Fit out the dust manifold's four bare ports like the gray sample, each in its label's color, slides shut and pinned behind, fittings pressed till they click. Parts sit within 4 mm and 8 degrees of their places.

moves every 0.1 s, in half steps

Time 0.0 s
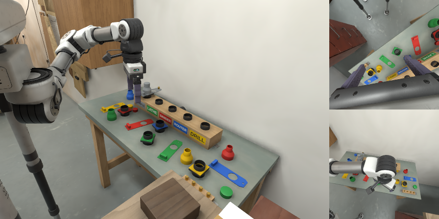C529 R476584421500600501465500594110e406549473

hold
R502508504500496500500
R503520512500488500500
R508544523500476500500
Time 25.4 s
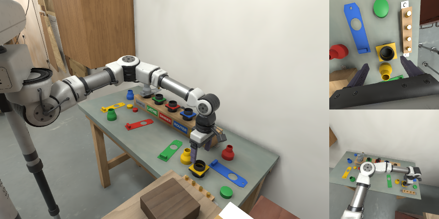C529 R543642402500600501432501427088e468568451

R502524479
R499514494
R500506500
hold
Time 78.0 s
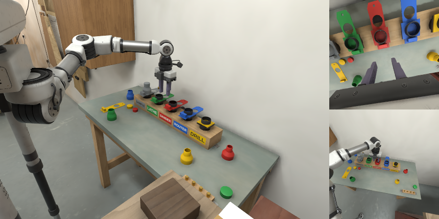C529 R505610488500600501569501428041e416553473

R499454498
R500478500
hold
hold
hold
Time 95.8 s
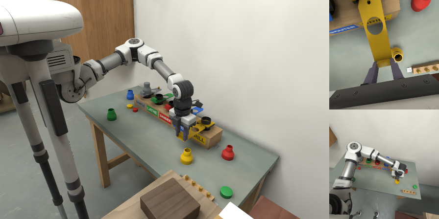C529 R526637427506600506569500428033e468558494

R500502500
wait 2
R503498503
R507496506
R516496517
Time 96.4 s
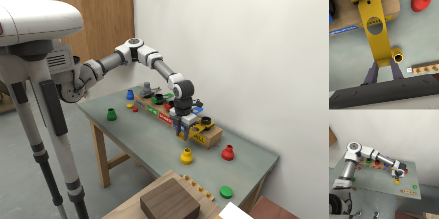C529 R527636428506600506569500428033e468559494

R527498525
R539500537
R547500545
R551500549
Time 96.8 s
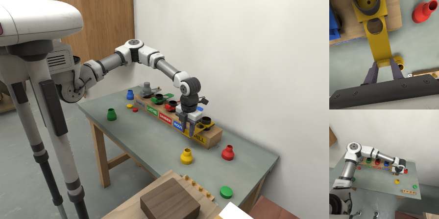C529 R534636435505600506569500428033e468560494

R554500550
R554500550
R549500546
R540500539
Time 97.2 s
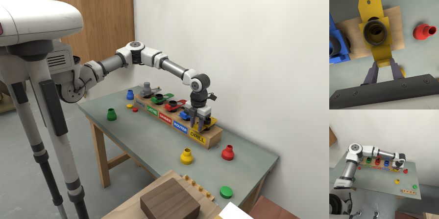C529 R545636446505600506569501428033e469562494

R532500532
R523500522
R515500513
hold
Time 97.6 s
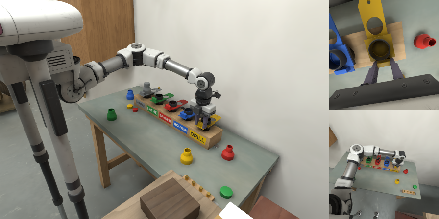C529 R550636451505600506569501428033e470564493

hold
R500498500
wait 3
R500500500500500500510
R500500500500500500508
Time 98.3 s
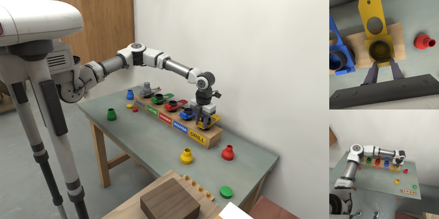C529 R550636451505600506569501428033e470563493

hold
hold
hold
hold
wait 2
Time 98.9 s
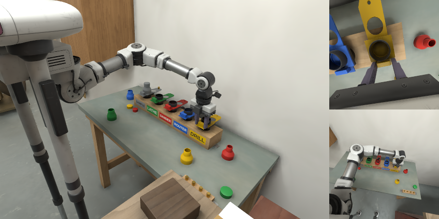C529 R550636451505600506569501428041e470563493

R500484500500500500512
R498466496
R492462486
R484468470499500503500
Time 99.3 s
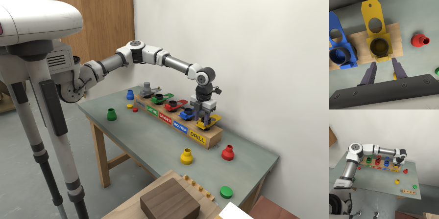C529 R549630449505600506569501428050e470561493

R472480447497500503500
R462496425497500503500
R453510411497500503500
R448520405495500504500
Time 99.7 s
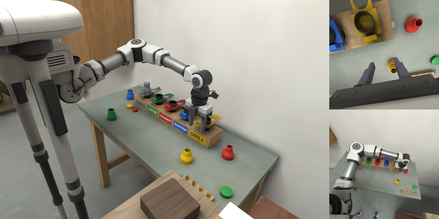C529 R541630433503600504569501428053e471558490

R451532410495500504500
R458544422495500504500
R471548445
R483546468
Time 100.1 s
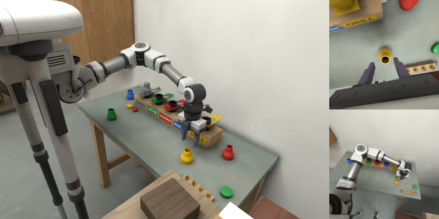C529 R533639418501600501569500428053e476561487

R493532485
R496520495
R500508500
hold
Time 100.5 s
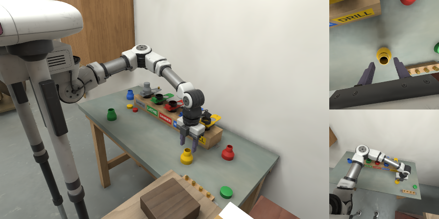C529 R532642417501600501569500428053e477564486

R500500500
hold
R500502500
R501508502
R500516500
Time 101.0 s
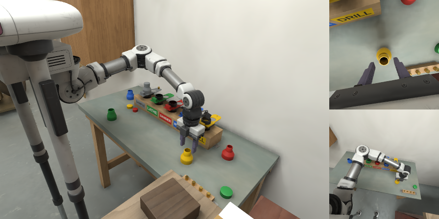C529 R532644417501600501569500428053e477564486

R500530500
R500540500
R500534500
R500522500
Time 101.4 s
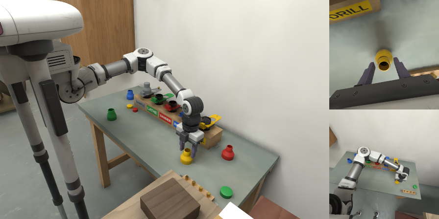C529 R532651417501600501569500428053e478568486

R502510499
hold
R500500500
R500500500500498500466
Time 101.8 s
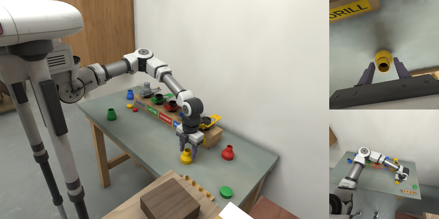C529 R532652417501600501569500428053e479568485

hold
R500500500
hold
hold
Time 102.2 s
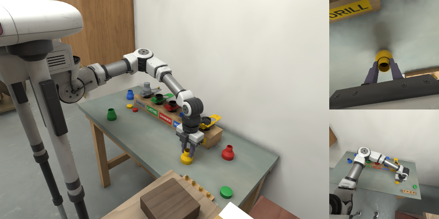C529 R533651417501600501570500428030e479568485

hold
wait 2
R502486504
R505466511
R517436527
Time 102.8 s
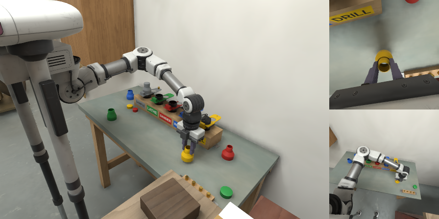C529 R533646419501600501570500428030e478566486

R530412548
R547396573
R557394593
R562400603
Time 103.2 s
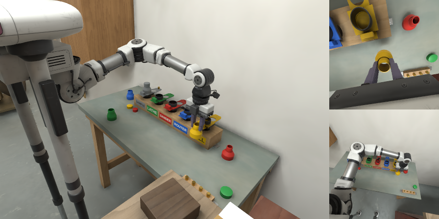C529 R544625435500600501570500428030e472558489

R565414604
R561446595
R551478584
R536504560
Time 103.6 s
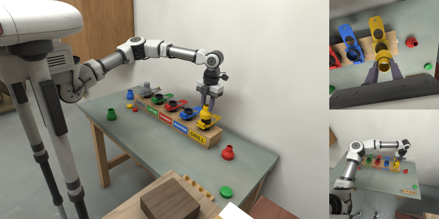C529 R555615455500600501570501429030e471556489

R523514536
R511514515
R502508505
R500504500
